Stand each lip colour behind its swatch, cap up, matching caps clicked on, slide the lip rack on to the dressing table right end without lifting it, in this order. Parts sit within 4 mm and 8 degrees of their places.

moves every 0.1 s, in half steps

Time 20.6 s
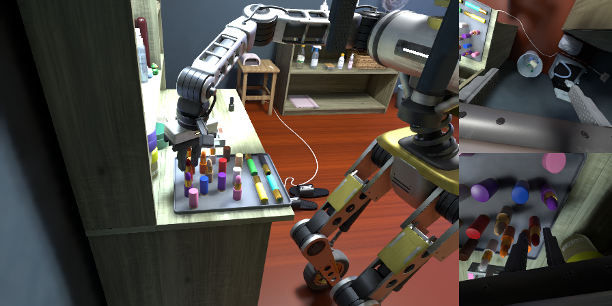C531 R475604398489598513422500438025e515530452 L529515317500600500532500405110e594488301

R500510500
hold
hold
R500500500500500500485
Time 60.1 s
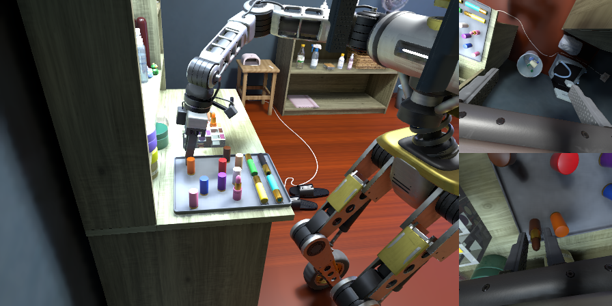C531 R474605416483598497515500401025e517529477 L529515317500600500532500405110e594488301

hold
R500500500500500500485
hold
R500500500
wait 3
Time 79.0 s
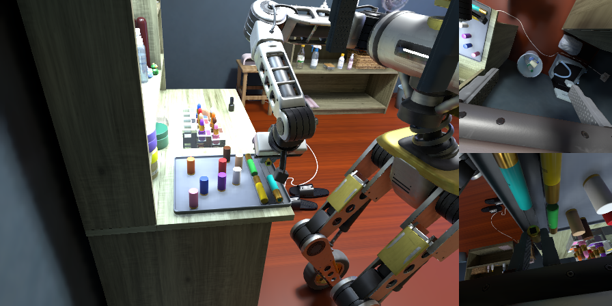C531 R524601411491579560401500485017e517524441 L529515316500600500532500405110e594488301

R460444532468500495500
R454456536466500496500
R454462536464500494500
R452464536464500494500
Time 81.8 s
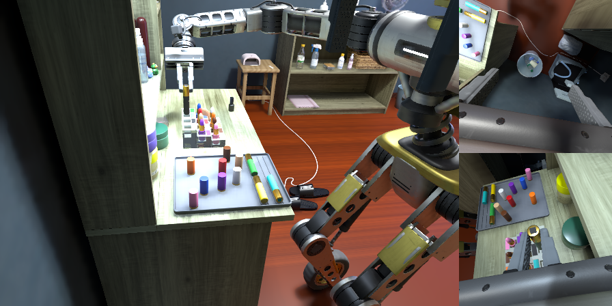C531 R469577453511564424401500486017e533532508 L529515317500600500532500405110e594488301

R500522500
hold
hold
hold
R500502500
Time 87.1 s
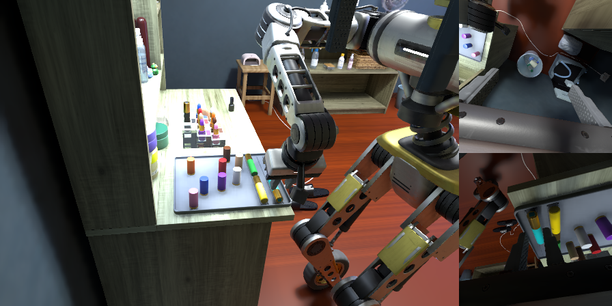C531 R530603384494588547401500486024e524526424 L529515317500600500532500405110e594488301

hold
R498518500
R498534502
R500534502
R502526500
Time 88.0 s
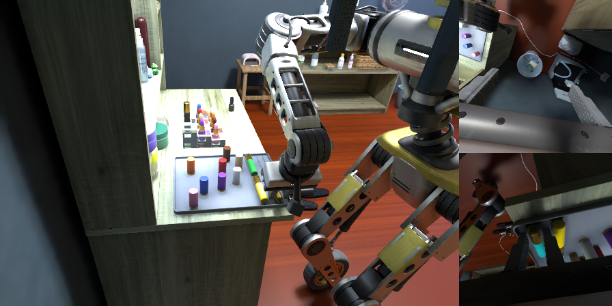C531 R529611384494588546401500486024e524531423 L529515317500600500532500405110e594488301

R500500500500500502486
R500500500
R500500500500500500500
hold
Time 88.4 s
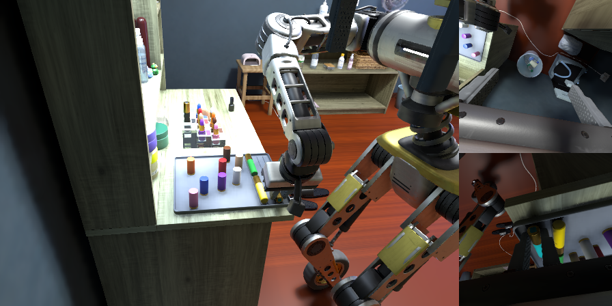C531 R529611384493588546401500486017e524531423 L529515317500600500532500405110e594488301

R500500500500500500492
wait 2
R500474500e500476502
R498448502498500500500
R487432515492502498500
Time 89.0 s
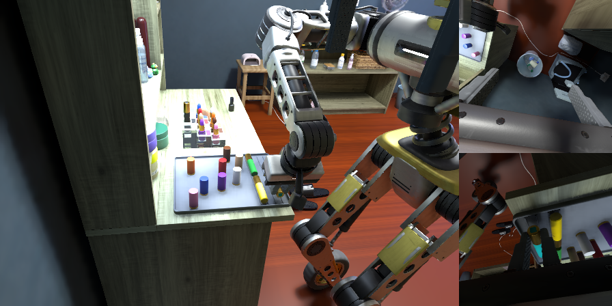C531 R529606384493589546401499486017e524526424 L529515317500600500532500405110e594488301

R474428533482504497500
R464442548472504495500
R457460558468506495500
R453470562466506496500
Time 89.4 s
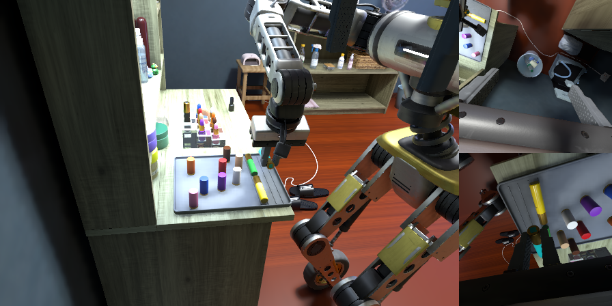C531 R522593394497596528401500489017e517516446 L529515317500600500532500405110e594488301

R451470562464506496500
R451468562464506496500
R451468562464506498500
R451468562466506498500
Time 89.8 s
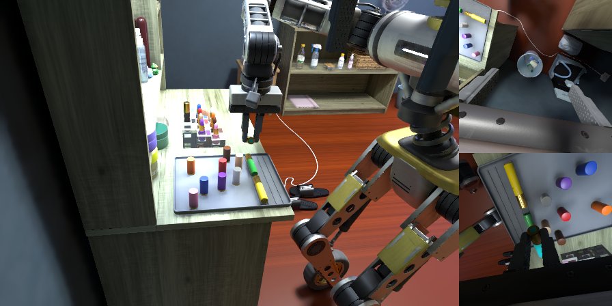C531 R511586407500600500400500493017e519516477 L529515317500600500532500405110e594488301

R451466560466506498500
R451466562464506498500
R451466562464506498500e554520597
R449464562464506498500e554518581
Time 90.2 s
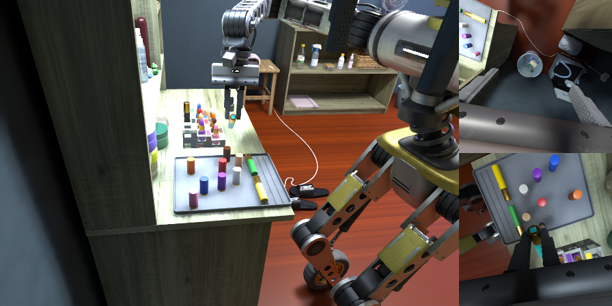C531 R502580419500597476400500497017e529520502 L529515317500600500532500405110e594488301

R449464562464506500500
R449464562464506500500
R449464562464506500500
R449462562466506500500
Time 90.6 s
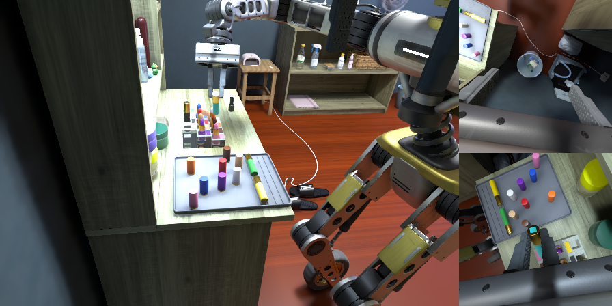C531 R489570435499585447400500503017e540525515 L529515317500600500532500405110e594488301

R451462564466506502500
R451462564464506502500
R449462564464506502500
R449460564464506502500
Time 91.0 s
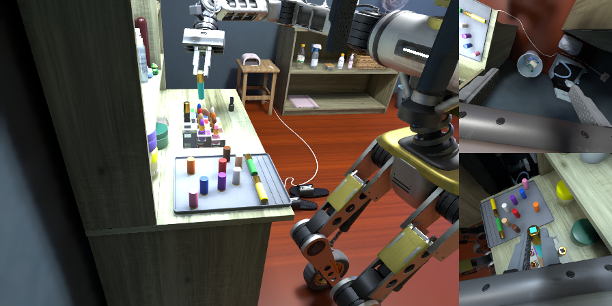C531 R478562449495568427400500507017e546528520 L529515317500600500532500405110e594488301

R451464562466506504500
R455488554470504505500
R464518544476504503500
R479546525486502501500
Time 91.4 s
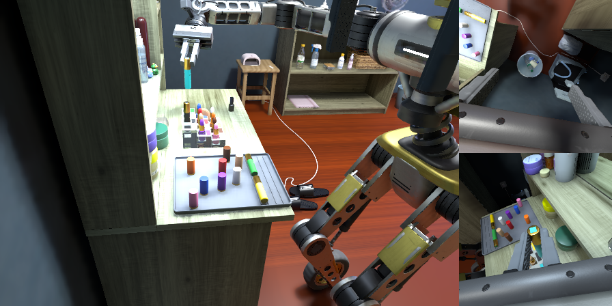C531 R469558460491550414401500511017e545530519 L529515317500600500532500405110e594488301

R494564508
R500572498e494510496
R500570498
R500556500
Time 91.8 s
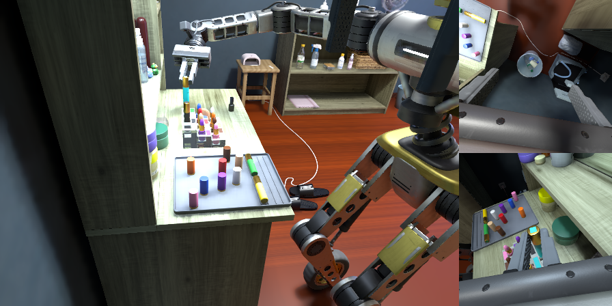C531 R467574462490547412401500511017e543533518 L529515317500600500532500405110e594488301

R500542502
R500520500
hold
R500500500
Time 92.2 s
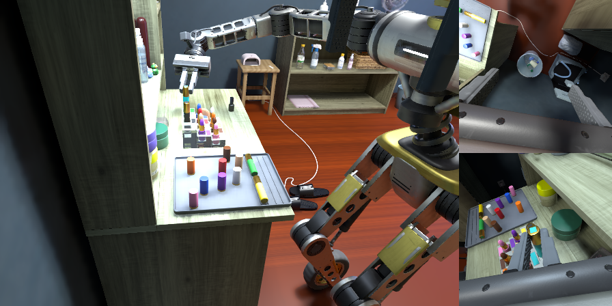C531 R467579462490547412401500511017e542535517 L529515317500600500532500405110e594488301

hold
R500502500
R502506500
R502508500
R500510500
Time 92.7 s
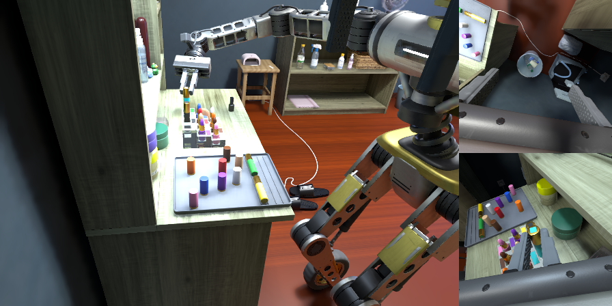C531 R467580462490547412401500511017e542535517 L529515317500600500532500405110e594488301

R500510500
R500510500
R500512500
R500512500
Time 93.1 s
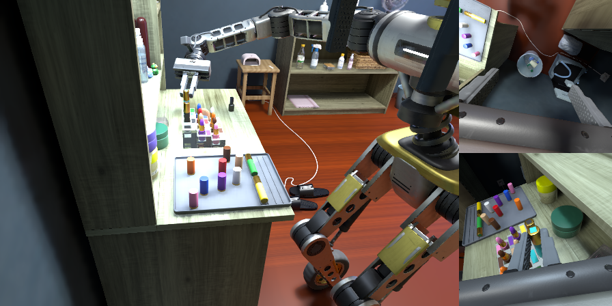C531 R467582462490547412401500511017e542536516 L529515317500600500532500405110e594488301

R500512500
R500510500
R500510500
R500512500
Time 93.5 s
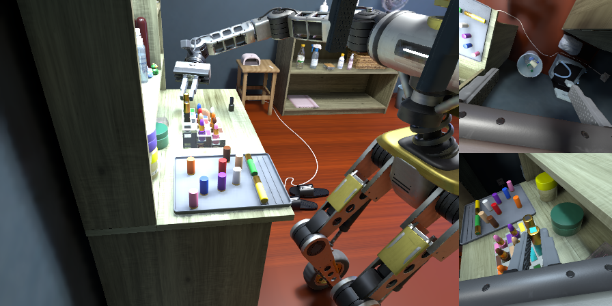C531 R467585462490547412401500511017e541537516 L529515317500600500532500405110e594488301

R500512500
R500510500
R500508500
hold
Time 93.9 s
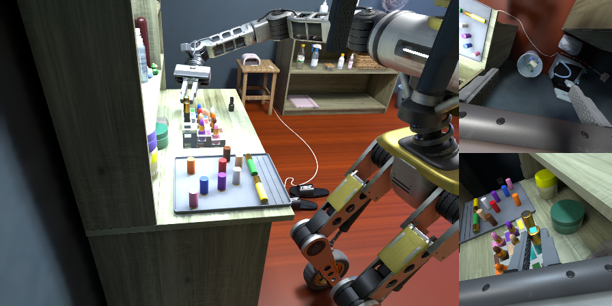C531 R467588462490547412401500511017e541538515 L529515317500600500532500405110e594488301

R500502500
hold
hold
R500500500500500500510
R500500500500500500507
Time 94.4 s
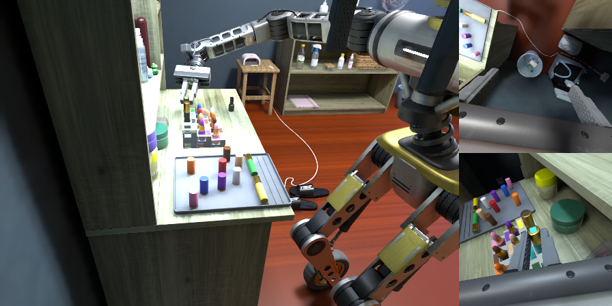C531 R467588462490547412401500511027e541538515 L529515317500600500532500405110e594488301

hold
hold
R500492500
R500470500
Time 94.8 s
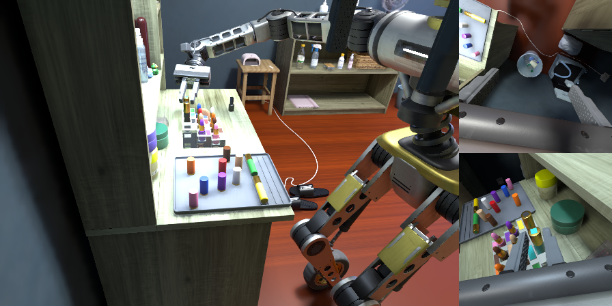C531 R467587462490547412401500511024e541538515 L529515317500600500532500405110e594488301

R500444500
R502422498
R513426485502498498500
R534460456508496498500
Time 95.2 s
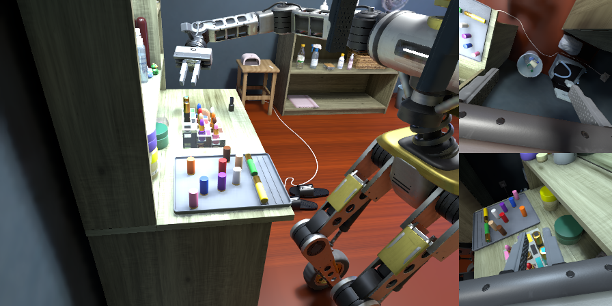C531 R470572459491549413401500511024e544534518 L529515317500600500532500405110e594488301

R549496434514492499500
R558520427514492499500
R560532425514492499500e506492506
R560534425516490499500e498492500
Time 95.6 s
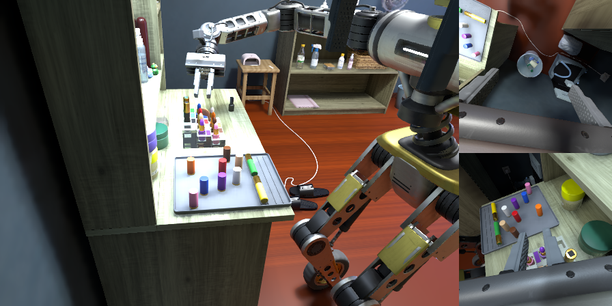C531 R482577443497558419400500504024e547532521 L529515317500600500532500405110e594488301

R560534425516490501500e490498494
R560534425516492501500e484498491
R558532425516492499500
R560534425516492499500
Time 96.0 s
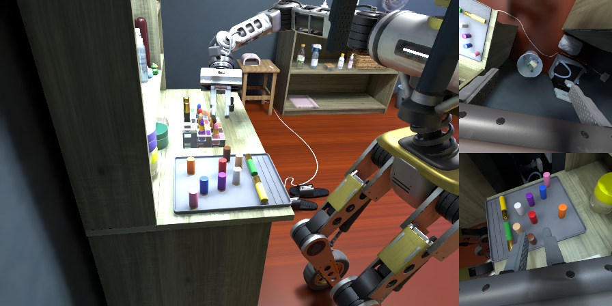C531 R495584426502568427400500498024e544531518 L529515317500600500532500405110e594488301

R560534425514490501500
R558532427514490501500
R558534427516492501500e452490454
R558534425516492501500e449484444
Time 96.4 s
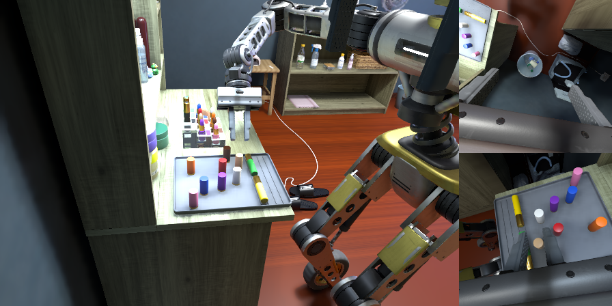C531 R508592410506576436400500491024e535530510 L529515317500600500532500405110e594488301

R555536429514492501500e447488433
R549542440514494501500
R536542456510496502500
R521538475
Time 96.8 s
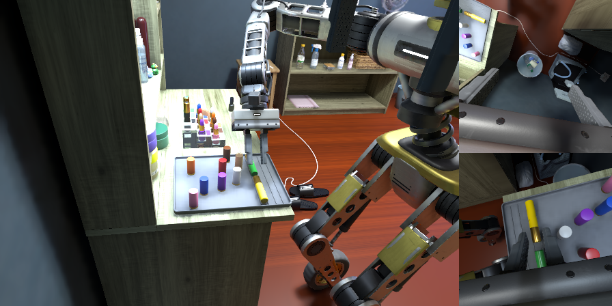C531 R518601398508582443401500486024e525529496 L529515317500600500532500405110e594488301

R508530490502498500500
R500514498
R500504500
hold
hold
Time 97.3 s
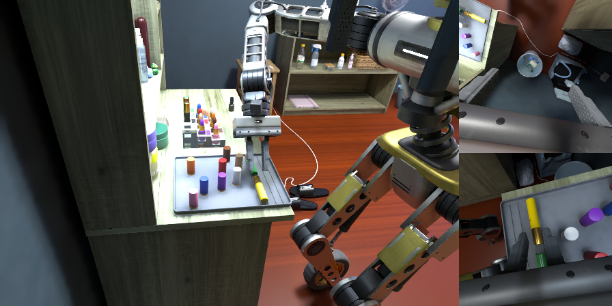C531 R518603397508582443401500485024e523530494 L529515317500600500532500405110e594488301

R500516498
R500532498
R500534498
R500526500
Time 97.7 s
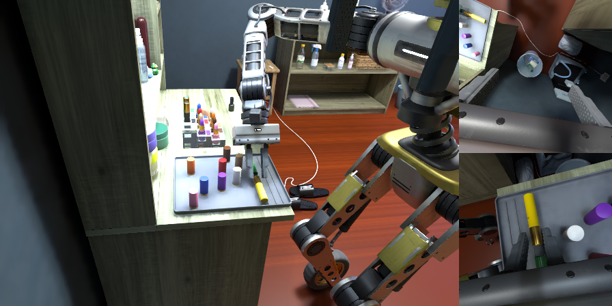C531 R519609397508582443401500486024e523533493 L529515317500600500532500405110e594488301

R500516500
R500508500
hold
R500500500
R500500500500500500486
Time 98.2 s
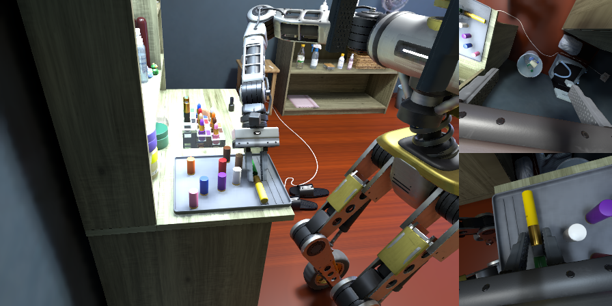C531 R518611397508582443401500486024e522534492 L529515317500600500532500405110e594488301

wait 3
R500500500500500500493
hold
hold
R500476500
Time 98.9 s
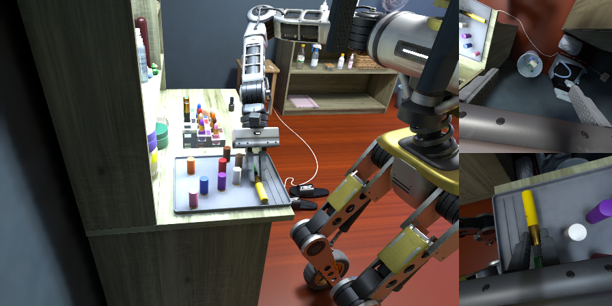C531 R518611397508582443401500485017e522534492 L529515317500600500532500405110e594488301

R500448500
R500424500e507460512
R500412502
R494416508508494500500
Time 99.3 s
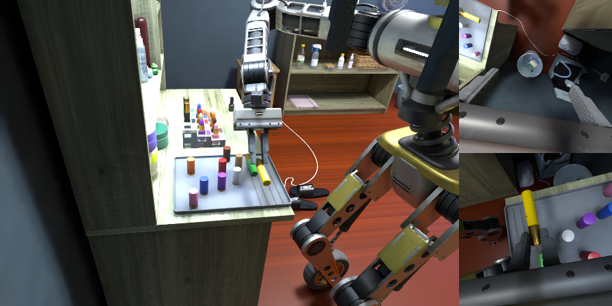C531 R518596397508582443401499486017e524526495 L529515317500600500532500405110e594488301

R489430516516488501500
R481456523520482503500
R477480531524478507500
R474490533526476507500
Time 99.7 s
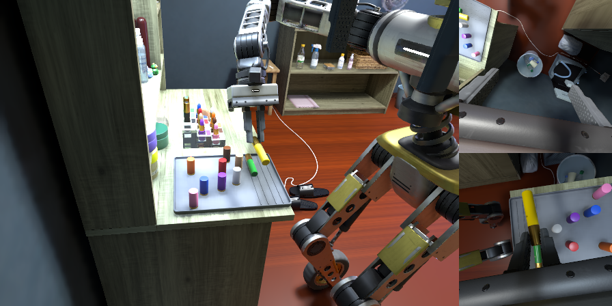C531 R515585402512590457404500473017e524520494 L529515317500600500532500405110e594488301

R477492531528476509500
R475492531527478511500
R472492533526478511500
R472492533526478511500e497474480
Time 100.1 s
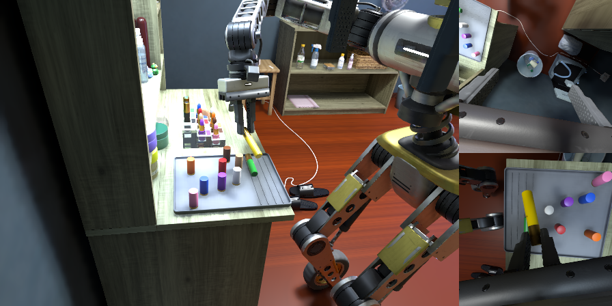C531 R510584408511596475409500458017e523516489 L529515317500600500532500405110e594488301

R472492533525478513500
R473490531523476515500
R471488531523476515500
R471490531523478517500
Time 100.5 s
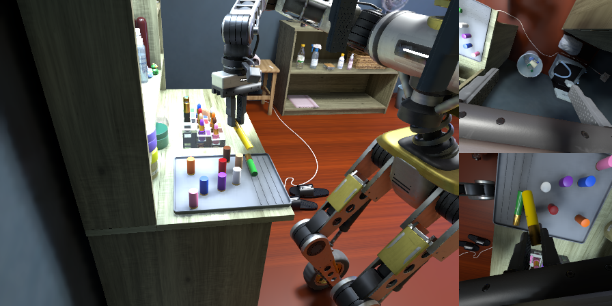C531 R503581416502600497419500441017e522511485 L529515317500600500532500405110e594488301

R471490531521478519500
R471488531521476519500
R469488531521476519500
R469488529519478519500
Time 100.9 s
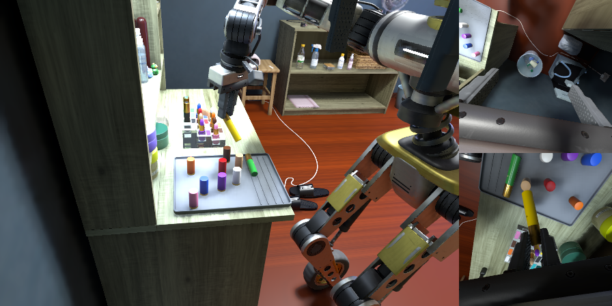C531 R496579423487598513431500427017e523508484 L529515317500600500532500405110e594488301

R469486529517478521500
R469486529517478523500
R469488529517478523500e508484504
R469486527515476523500
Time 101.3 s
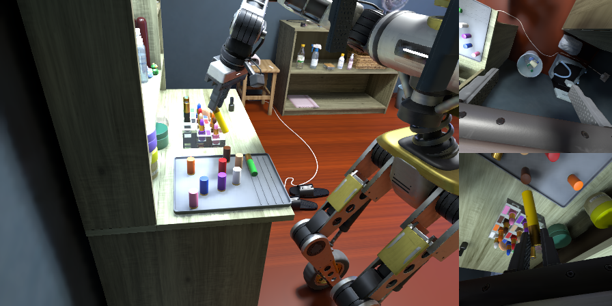C531 R490576429470593520443500418017e524505485 L529515317500600500532500405110e594488301

R469486527513476523500
R469486527513478525500
R467486524513478527500
R467484524511478527500e511508531
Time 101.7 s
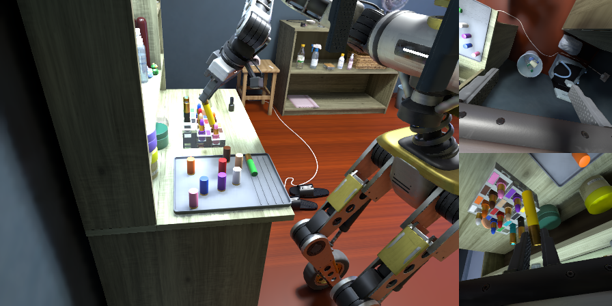C531 R483573434450584523458500409017e526504489 L529515317500600500532500405110e594488301

R469484525509478524500e512520541
R469486525509476526500e514532547
R469486523507476526500e516536545
R469490521507478526500e518530545
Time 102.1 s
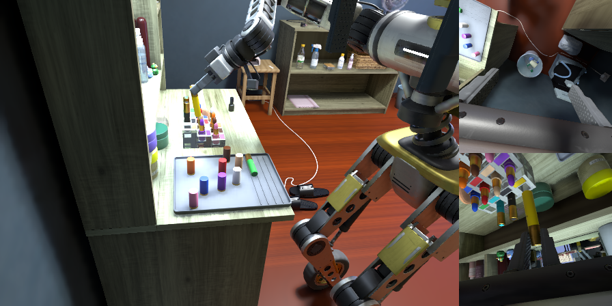C531 R476570440431570517476500403017e529510499 L529516317500600500532500405110e594488301

R473500519505480524500e516526535
R483526513503486518500e507530520
R492548506502492510500e498538510
R496548502e494536504
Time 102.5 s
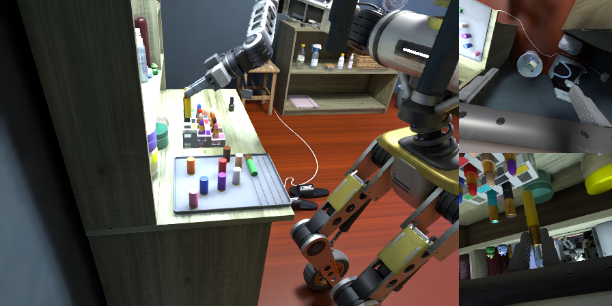C531 R471574443419558509489500401017e531517504 L529515317500600500532500405110e594488301

R498536500
R500520500
hold
hold
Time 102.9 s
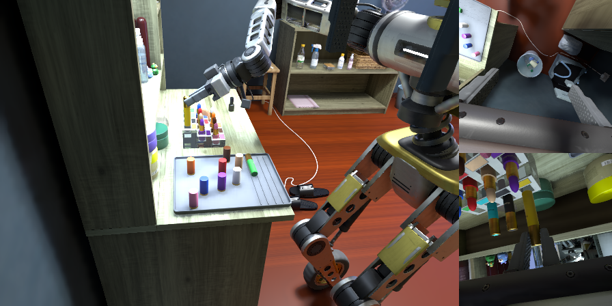C531 R470579443419557509489500401017e530520503 L529515317500600500532500405110e594488301

hold
R500502500
R500506500
R500512500
R500512500
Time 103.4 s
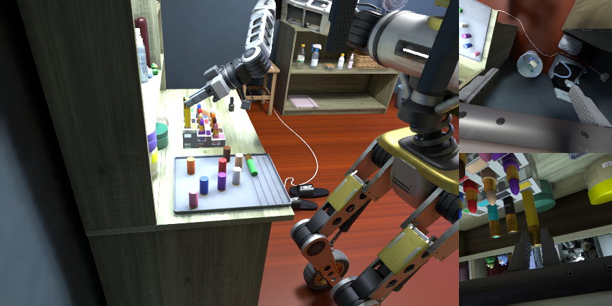C531 R470581443419558509489500401017e530521503 L529515317500600500532500405110e594488301

R500510500
R500510500
R500512500
R500512500
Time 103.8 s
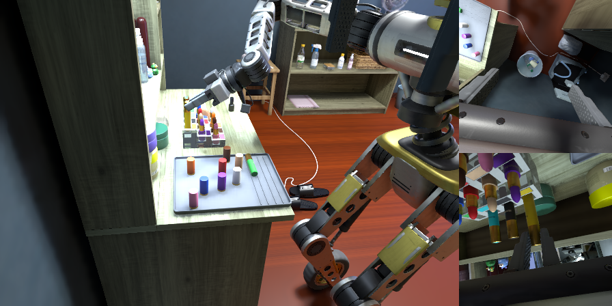C531 R470583443419557509489500401017e529522502 L529515317500600500532500405110e594488301

R500512500
R500512500
R500510500
R500510500
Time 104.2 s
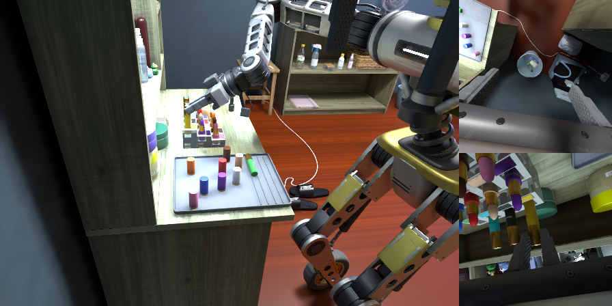C531 R470586443419557509489500401017e529523502 L529515317500600500532500405110e594488301

R500512500
R500510500
hold
R500502500
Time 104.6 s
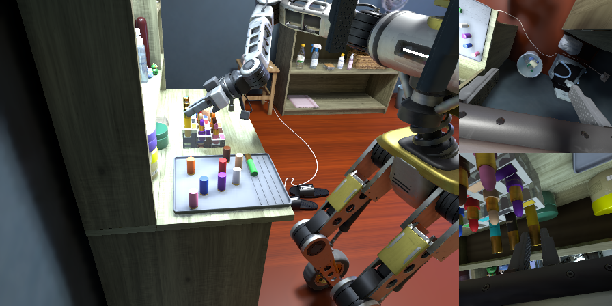C531 R470588443419557509489500401017e528523501 L529515317500600500532500405110e594488301

hold
hold
R500502500500500500510
R500502500500500500507
hold
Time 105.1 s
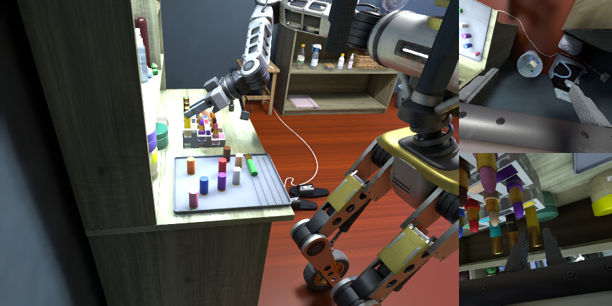C531 R470588443419557509489500401024e528524501 L529515317500600500532500405110e594488301

hold
R500494498
R500472498
R500450500500502498500
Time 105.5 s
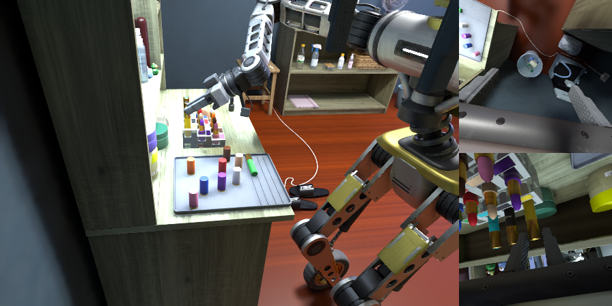C531 R470584443419558509489500401024e529523502 L529515317500600500532500405110e594488301

R506438500498506492500
R514444499497510486500
R520476497495516478500
R524508495495520474500e487480475
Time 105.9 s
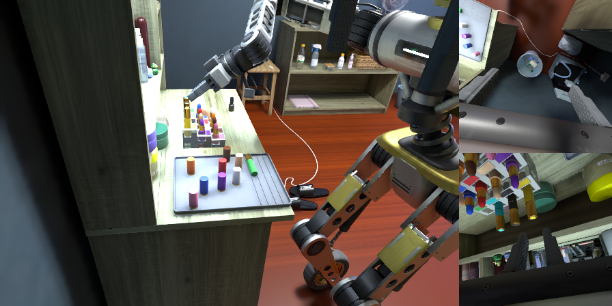C531 R474576443428568515479499402024e530517502 L529515317500600500532500405110e594488301

R526522493495522472500
R528522493493522472500
R528522493491522474500
R528522493489522473500
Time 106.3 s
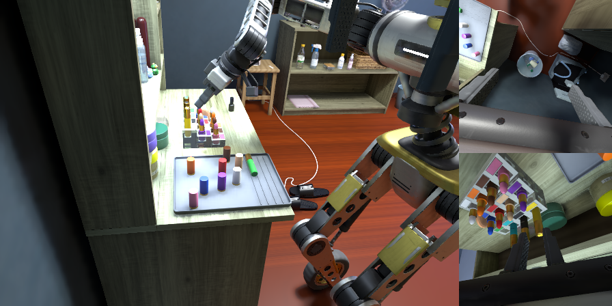C531 R480580441447582521463500407024e527515497 L529515317500600500532500405110e594488301

R528522491487522473500
R528520491487522473500
R528520491487522473500
R527520489485520475500
